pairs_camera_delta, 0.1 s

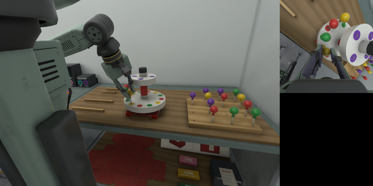R -45 -7 553, 29 71 65, 78 -56 27, 24. Base. Camera 335, -6 -92 -38

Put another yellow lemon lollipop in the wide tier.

position x=+0 y=+0 z=+0 rotation rx=-0.1 ry=+0.0 rz=+0.0 grip=+11
